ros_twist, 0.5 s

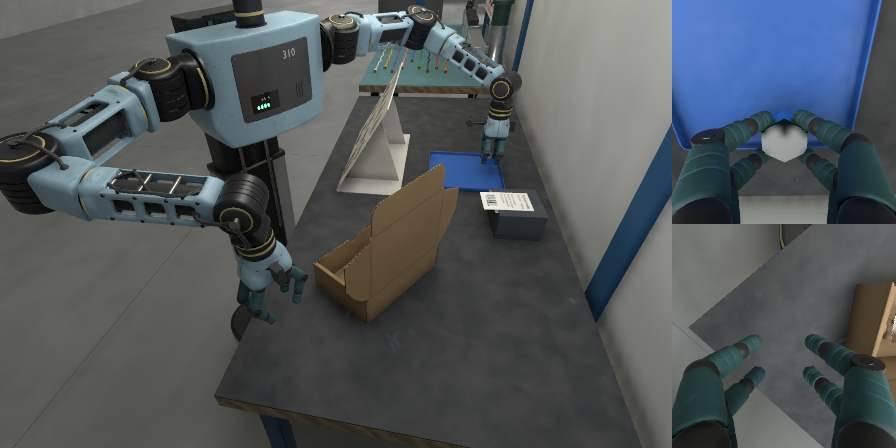R 428 -269 920, 0 8 -100, 1 100 8, 40, tips 19 -28 131, 19 28 131, -19 28 131, -19 -28 131. L 379 568 846, 0 0 -100, -54 84 0, 19, tips 20 16 129, 19 -18 130, -19 -17 129, -19 18 130. Base. Camera 844 -472 1435, -60 51 -62, 68 73 -6

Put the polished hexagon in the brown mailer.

right_twist: {linear: {x: 0.000, y: 0.000, z: 0.000}, angular: {x: 0.00, y: 0.00, z: 0.00}}
right_gripper: {position: 0.040}
right_thumb: {thumb_x: 0.000, thumb_y: 0.000, thumb_z: 0.000}
right_index: {index_x: 0.000, index_y: 0.000, index_z: 0.000}
right_middle: {middle_x: 0.000, middle_y: 0.000, middle_z: 0.000}
right_ring: {ring_x: 0.000, ring_y: 0.000, ring_z: 0.000}
left_twist: {linear: {x: 0.000, y: 0.000, z: 0.065}, angular: {x: 0.00, y: 0.00, z: 0.00}}
left_gripper: {position: 0.004}
left_thumb: {thumb_x: 0.000, thumb_y: 0.000, thumb_z: 0.000}
left_index: {index_x: 0.000, index_y: 0.000, index_z: 0.000}
left_middle: {middle_x: 0.000, middle_y: 0.000, middle_z: 0.000}
left_ring: {ring_x: 0.000, ring_y: 0.000, ring_z: 0.000}
cmd_vel: {linear: {x: 0.000, y: 0.000}, angular: {z: 0.000}}
